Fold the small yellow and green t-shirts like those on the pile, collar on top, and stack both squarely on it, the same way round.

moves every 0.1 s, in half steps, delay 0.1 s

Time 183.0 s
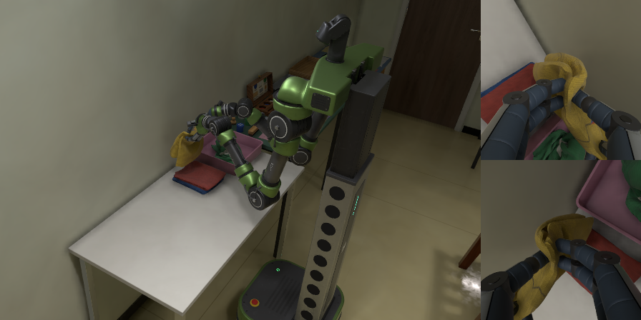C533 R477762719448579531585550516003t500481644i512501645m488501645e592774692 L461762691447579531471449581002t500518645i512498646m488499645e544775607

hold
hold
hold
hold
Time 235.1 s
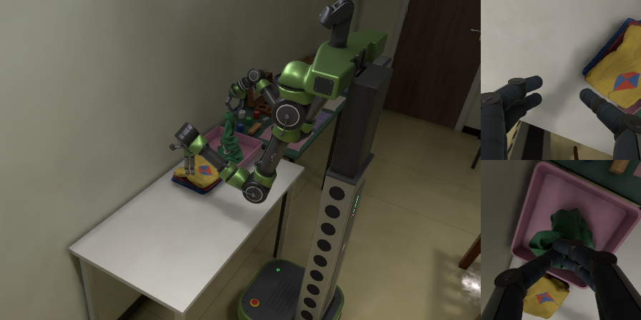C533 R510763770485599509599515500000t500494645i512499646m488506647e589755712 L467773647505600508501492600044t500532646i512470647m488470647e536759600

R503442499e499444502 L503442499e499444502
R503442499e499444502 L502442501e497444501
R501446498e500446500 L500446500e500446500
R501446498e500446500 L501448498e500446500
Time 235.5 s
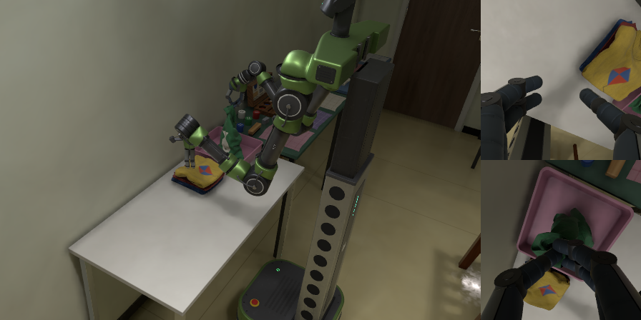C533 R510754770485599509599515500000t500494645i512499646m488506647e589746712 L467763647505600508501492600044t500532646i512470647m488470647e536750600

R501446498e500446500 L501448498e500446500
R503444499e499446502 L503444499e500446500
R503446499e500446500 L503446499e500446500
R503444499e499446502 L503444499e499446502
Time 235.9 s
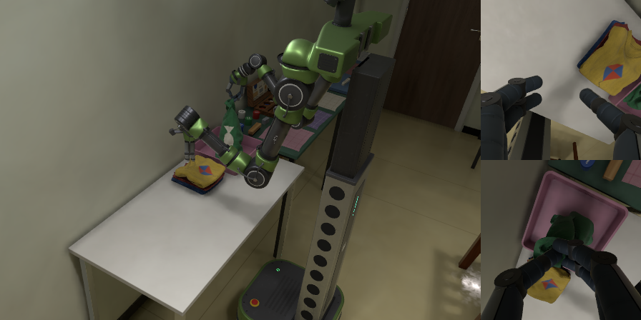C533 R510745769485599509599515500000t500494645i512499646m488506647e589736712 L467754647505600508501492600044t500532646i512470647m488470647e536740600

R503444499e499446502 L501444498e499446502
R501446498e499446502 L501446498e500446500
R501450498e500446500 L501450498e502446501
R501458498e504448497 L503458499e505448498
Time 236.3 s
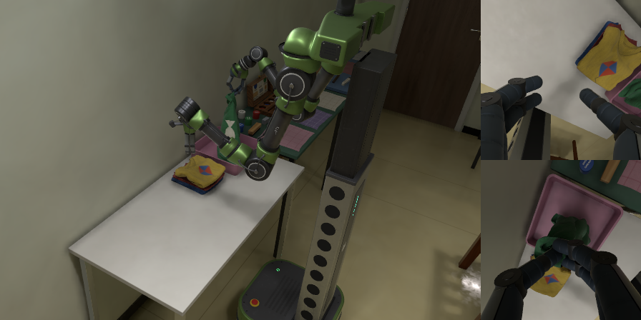C533 R510736770485599509599515500000t500494645i512499646m488506647e589727712 L467745647505600508501492600044t500532646i512470647m488470647e536731600

R503468499e504460497 L503470499e504460500
L503482499
hold
L501496498
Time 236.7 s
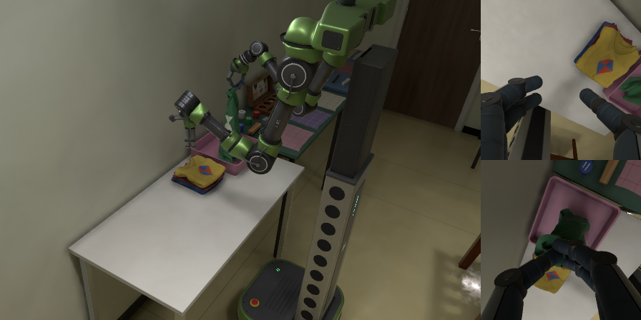C533 R510730770485598509599515500000t500494645i512499646m488506647e590720712 L467740647505600508501492600044t500532646i512470647m488470647e537724600

hold
hold
hold
hold
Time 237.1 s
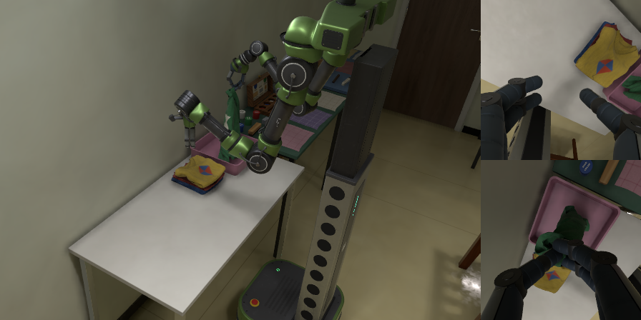C533 R510730770485599509599515500000t500494645i512499646m488506647e590720712 L467740647505600508501492600044t500532646i512470647m488470647e537724600

R504496497
R502490496501500503500
R502480496
R503466495504500506500
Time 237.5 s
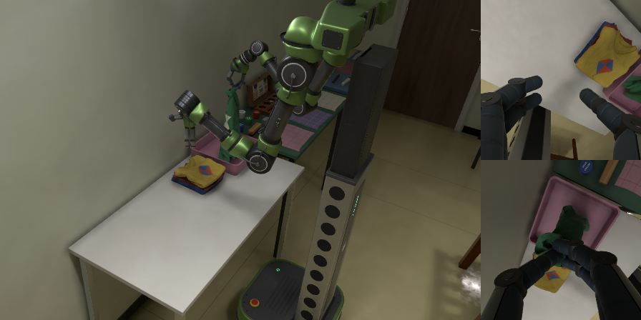C533 R510730770485598509599515500000t500494645i512499646m488506647e590720712 L467740647505600508501492600044t500532646i512470647m488470647e537724600

R503452493505500509500
R504442491507500510500
R505432489506500511500
R505428489506498511500
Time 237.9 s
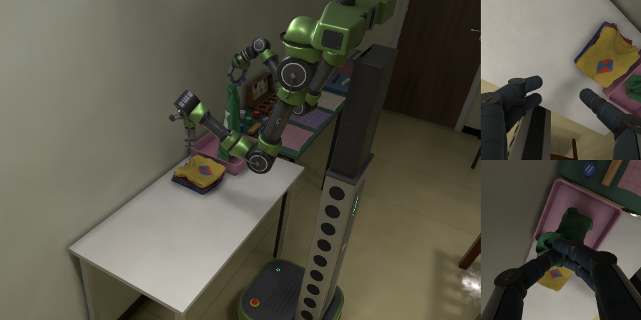C533 R510723769481598511598519501000t500494645i512499646m488506647e589720712 L467740647505600508501492600044t500532646i512470647m488470647e537724600

R505426489507498512500t500513494i500492496m500489495
R504426491507498512500t500515493i500490495m500487494
R505426489507500512500t500517491i500488494m500485493
R505426489506500511500t500519490i500487493m500484492
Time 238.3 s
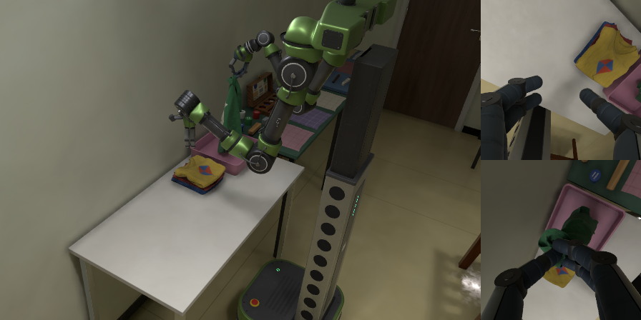C533 R510711767474595515597526502000t500494645i512499646m488506647e588719713 L467739647505600508501492600044t500532646i512470647m488470647e537724600

R505426489506500511500t500521488i500486492m500482491
R505426489507498512500t500521487i500485491m500481490
R505428489508498511500
R505428489508500511500
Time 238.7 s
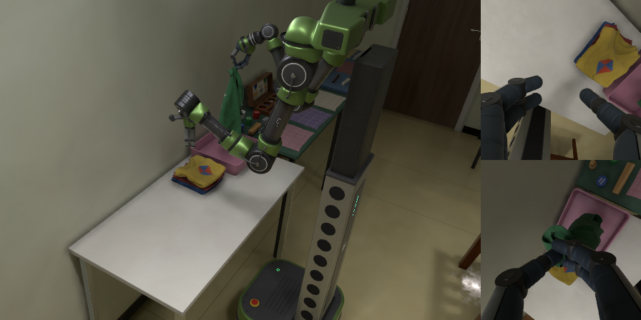C533 R511699766467593519595532504000t500495645i512498645m488506647e586718716 L467739647505600508501492600044t500532646i512470647m488470647e537724600

R505426489507500512500
R505426489507500512500
R505426489507498512500
R505426489507498512500
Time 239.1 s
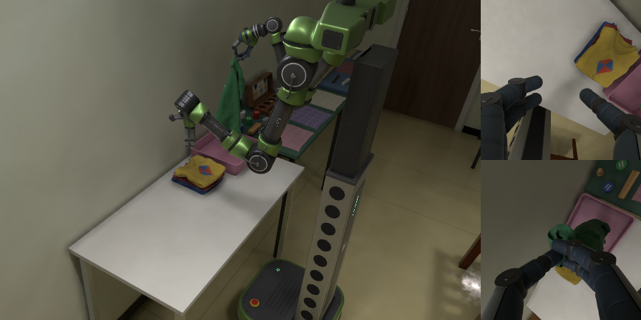C533 R511687764461589523592538506000t500495644i512498645m488506647e583716719 L467739647505600508501492600044t500532646i512470647m488470647e537724600

R505428489507498512500
R505428489506500511500
R505428489506500511500
R504432491507500510500
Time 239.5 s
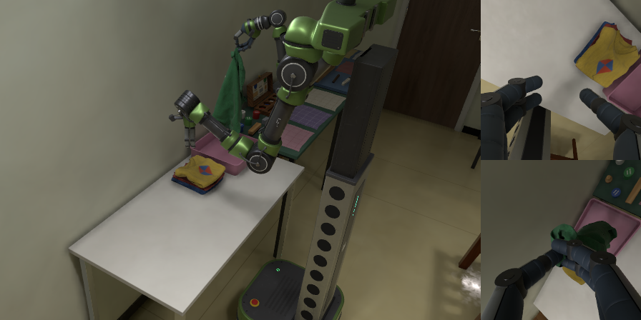C533 R511675763455585526589544508000t500495644i512498645m488506647e579713723 L467739647505600508501492600044t500532646i512470647m488470647e537724600

R504440491507500510500
R503452493506500507500
R503464493504500506500
R503478495
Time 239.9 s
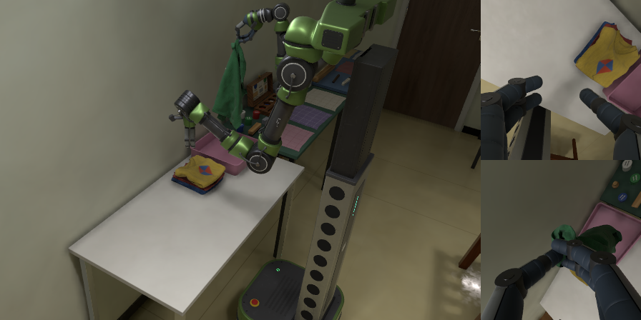C533 R512664762450582529587549510000t500495644i512498645m488506647e575709727 L467739647505600508501492600044t500532646i512470647m488470647e537724600

hold
hold
hold
hold
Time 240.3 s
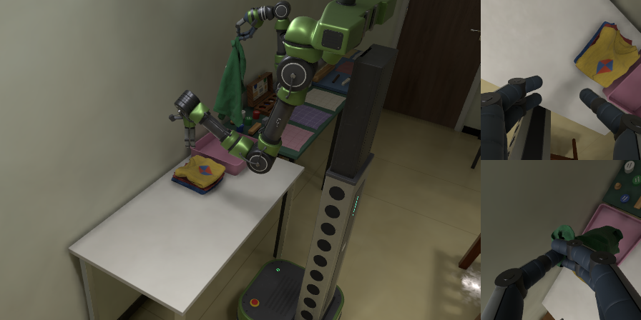C533 R512662761449581530586550510000t500495644i512498645m488506647e574708728 L467739647505600508501492600044t500532646i512470647m488470647e537724600

hold
R504496497
hold
hold
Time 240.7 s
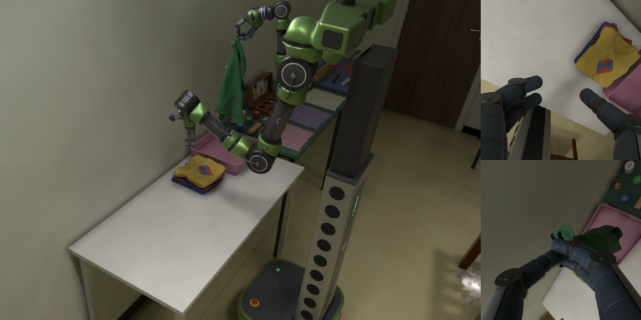C533 R512662761449581530586550510000t500495644i512498645m488506647e574708728 L467739647505600508501492600044t500532646i512470647m488470647e537724600

hold
hold
hold
hold
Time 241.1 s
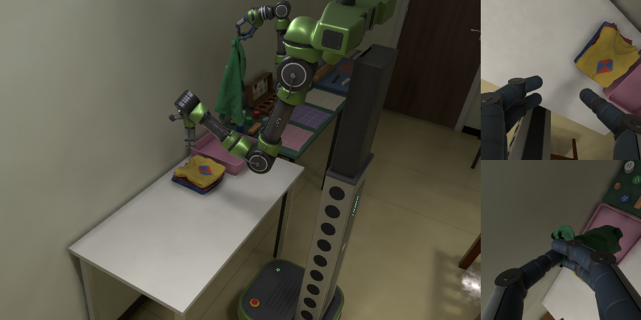C533 R512662761449581530586550510000t500495644i512498645m488506647e573708728 L467739647505600508501492600044t500532646i512470647m488470647e537724600

hold
hold
hold
hold
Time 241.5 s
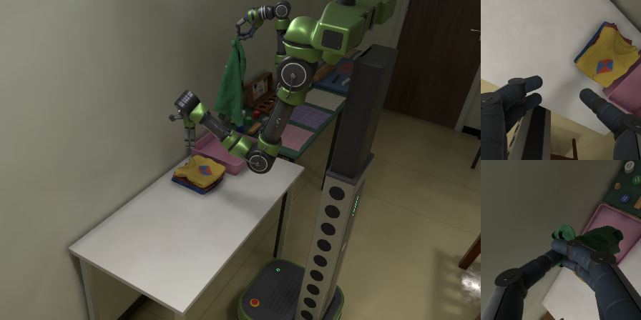C533 R512662761449581530586550510000t500495644i512498645m488506647e573708728 L467739647505600508501492600044t500532646i512470647m488470647e537724600

hold
B500505500
B500514500
R501498494 B500525500
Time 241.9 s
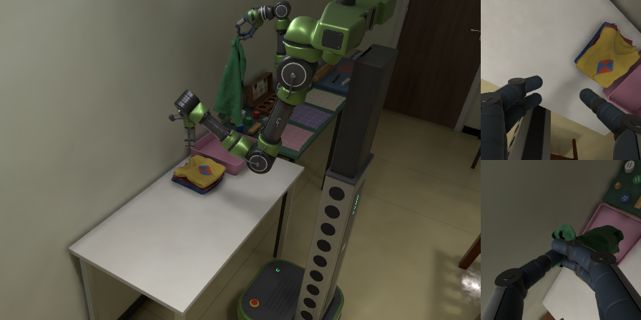C533 R512662761449581530586550510000t500495644i512498645m488506647e573708728 L466739646505600508501492600044t500532646i512470647m488470647e537724600

B500535501
B500544501
B500550501
Rt500515492i500490495m500485493 B499555501
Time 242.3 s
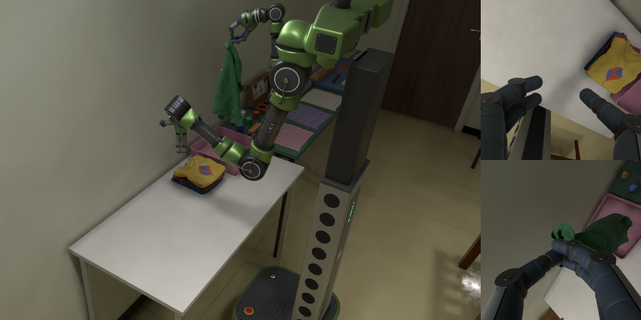C533 R502662746449581530586550510000t500495644i512498645m488506647e565708715 L457739631505600508501492600044t500532646i512470647m488470647e529724587

Rt500510496i500495498m500490496 B499559501
Rt500509496 B500562501
B500562501
B500560501
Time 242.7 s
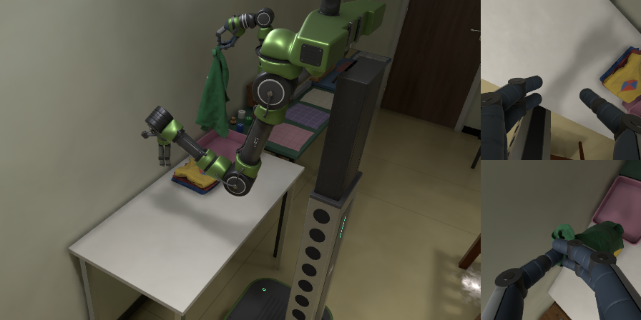C533 R489662723449581530586550511000t500494645i512499646m488506647e552708693 L444739608505600508501492600044t500532646i512470647m488470647e516724564

B500558501
B500554501
B500547501
B500539501
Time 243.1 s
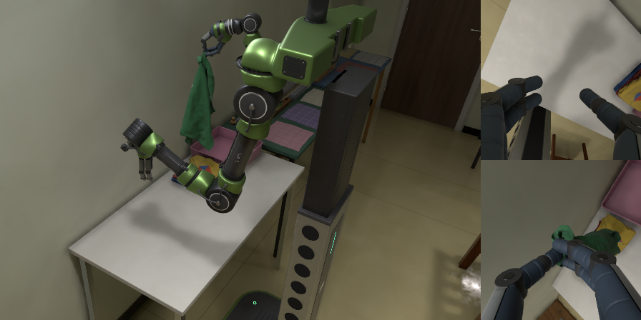C533 R475662700449581530586550511000t500494645i512499646m488506647e539708670 L431740585505600508500492600044t500532646i512470647m488470647e503724542

B500531501
B499521500
B500511500
hold
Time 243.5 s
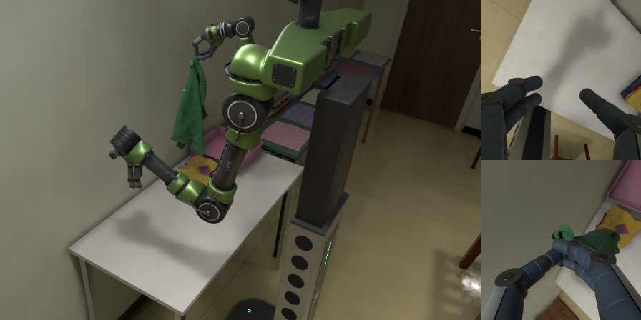C533 R469662689449581530586550511000t500494645i512499646m488506647e532708658 L425740575505600508500492600044t500532646i512470647m488470647e496724530

hold
hold
hold
hold
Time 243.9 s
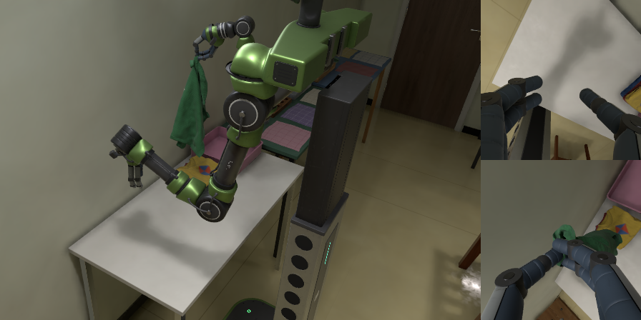C533 R469662691449581529586550511000t500494645i512499646m488506647e531708658 L425739576505600508500492600044t500532646i512470647m488470647e496724529

hold
hold
hold
hold
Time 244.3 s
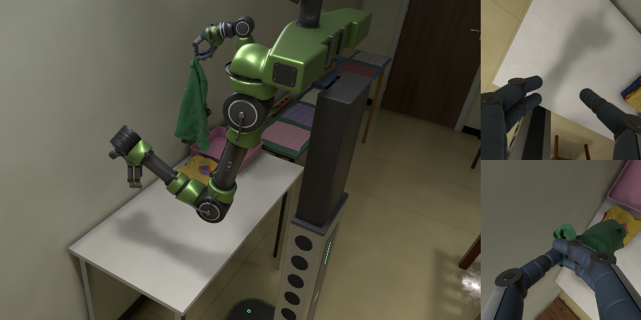C533 R469662689449581530586550511000t500494645i512499646m488506647e531708657 L425739575505600508500492600044t500532646i512470647m488470647e496724529

hold
hold
R497500488500496500500 L499500493
R491500476503492499500 L497500488499498502500
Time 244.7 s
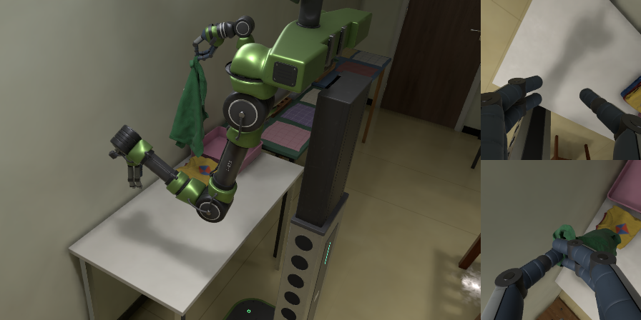C533 R469662690449581529586550511000t500494645i512499646m488506647e531708657 L425739575505600508500492600044t500532646i512470647m488470647e496724529

R485502462504488497500 L493502481501496503500
R477504450504484497500 L491502476501496503500
R472508436506478496500 L488504470500494504500
R468510426506474496500 L485504466500494504500
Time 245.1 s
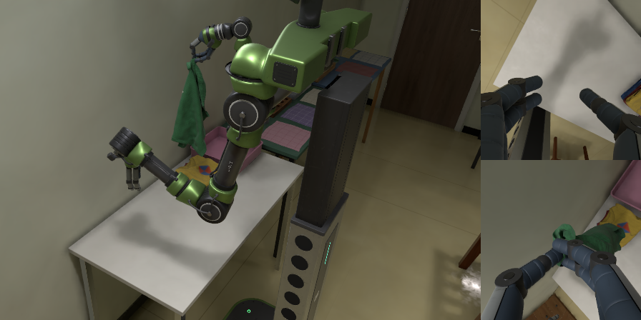C533 R466663684448581527585549518000t500494645i512499646m488506647e530708655 L424740572504600508498492600044t500532646i512470647m488470647e496724528

R466510420506472496500 L485504462500492504500
R466508418505472498500 L483504461498492504500
R466508418505474498500 L484504459498492504500
R466508416505474498500 L485504462500492504500
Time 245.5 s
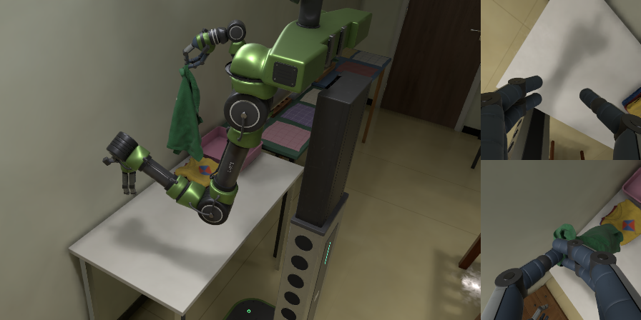C533 R460664670446581522582546533000t500494645i512499646m488506647e527709650 L420741566501600508494492600044t500532646i512470647m488470647e497724527

R468508417505474498500 L485502460500492504500
R471506416503474499500 L485502460500492504500
R471506416503476499500 L485502460500492504500
R471504416502478501500 L485502460500492504500
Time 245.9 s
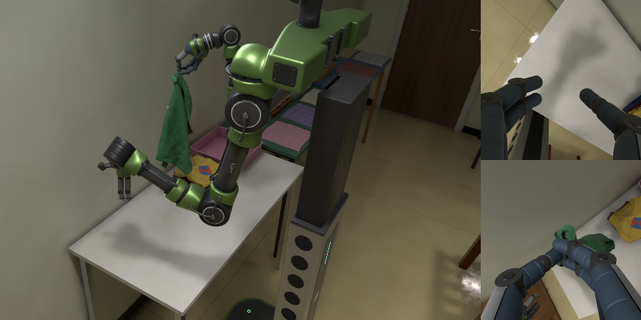C533 R454666656444581516577544546000t500494645i512499646m488506647e524710643 L417741560498600508490492599044t500532646i512470647m488470647e497724525

R471504416502478501500 L485502460498494504500
R473502417501478503500 L485500460498494504500
R473502417501480503500 L485500460498492504500
R473500415501482503500 L487500461500492504500
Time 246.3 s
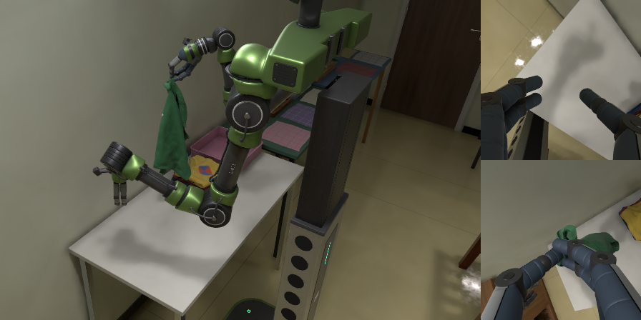C533 R448667642442581510570543556000t500494645i512499646m488506647e522710637 L414742553496600508486492599044t500532646i512470647m488470647e497725524

R473500415499482502500t500511495i500493496 L488500459500492504500
R475498416498482504500t500513494i500491495m500488494 L488498459501492503500
R478498415498482504500t500515492i500489494m500486493 L488498459501492503500
R478498415498484504500t500509496i500494497m500490496 L488498459499492502500
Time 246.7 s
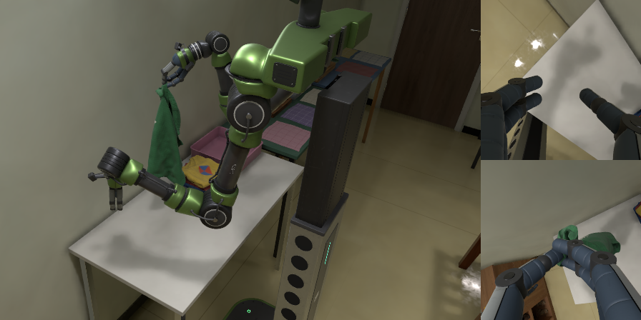C533 R443667628440580504564544563000t500495645i512499646m488506647e520710630 L412742546494599508481491598044t500532646i512470647m488470647e497725523

R481500414498484504500t500510495i500493496m500489495 L488498459498494504500
R481500414497484505500t500512494i500491495m500488494 L488498459498494504500
R483500413497484505500t500515492i500489494m500486493 L489498457501492503500
R485498414497484505500t500517491i500488493m500484492 L491498458501492503500
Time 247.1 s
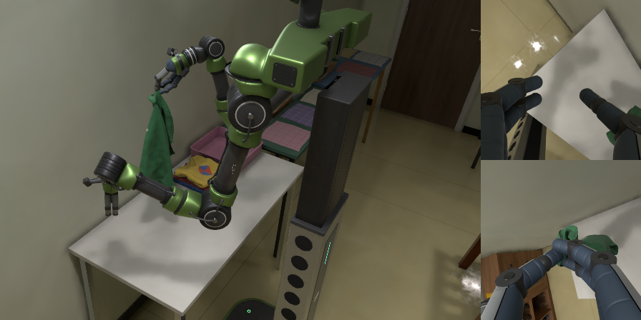C533 R439667613439579498556546569000t500495645i512499646m488506647e518710624 L409742539492599507478491597044t500532646i512470647m488470647e497724522

R485498414496486505500t500519489i500486492m500482491 L491498458501492503500
R487498414496486505500t500521488i500485492m500481490 L493498459501494503500
R490498413496486505500 L493498459499492502500
R490500413496486505500i500486492 L493498459499492502500
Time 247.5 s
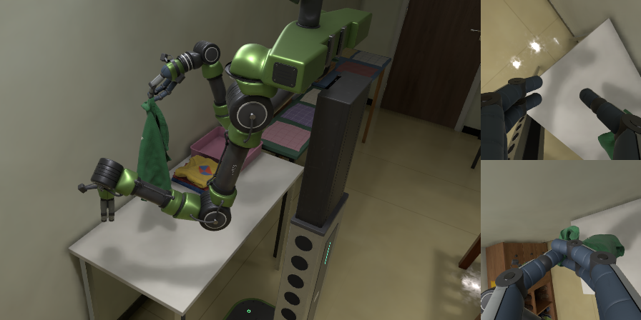C533 R436667598437577491549549572000t500495644i512498645m488506647e518710617 L407742532490599508474490596044t500532646i512470647m488470647e496724520

R490500412496488505500t500520488 L493498457499492502500
R491498414495490506500 L493498457501494503500
R493498420495490506500 L494498460501494503500
R495498429494492504500 L495498464499494502500
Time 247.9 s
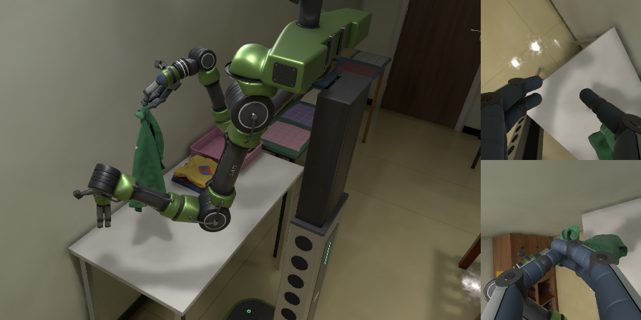C533 R434667583436575485543551574000t500495644i512498645m488506647e518710611 L406742524489599508470489595044t500532646i512470647m488470647e495724519

R498500444494494504500 L497498474
R499498460496496503500 L498498481500496500500
R502498477 L501498489
R502498490499498502500
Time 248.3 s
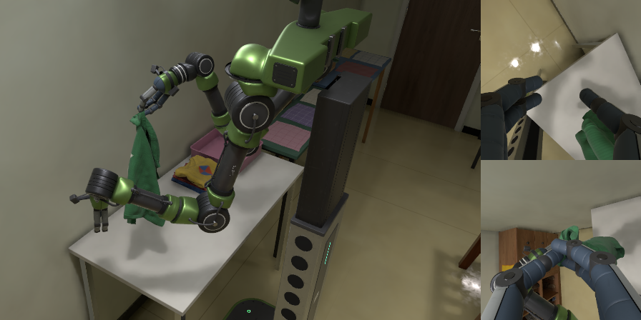C533 R433667573435574481540554574000t500495644i512498645m488506647e519710607 L404742520488599507467489594044t500532646i512470647m488470647e494724517

hold
hold
hold
hold
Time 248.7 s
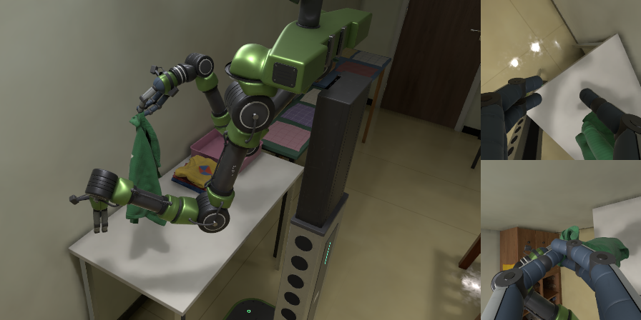C533 R433667572435573480539554574000t500495644i512498645m488506647e519710606 L404742519488599507467489594044t500532646i512470647m488470647e494724517

hold
R505498503 L504498502
hold
hold
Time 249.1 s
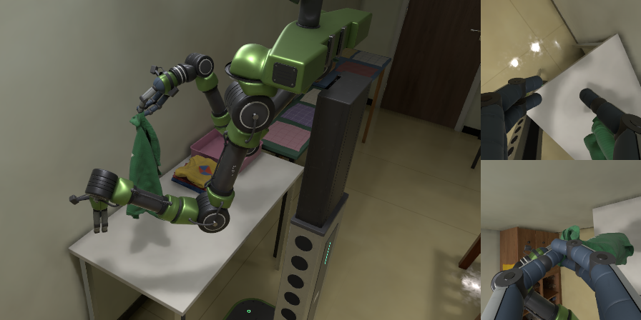C533 R433667573435573480539554574000t500495644i512498645m488506647e519710606 L404742519488599507467489594044t500532646i512470647m488470647e494724517

R505498503
L504498502
hold
hold
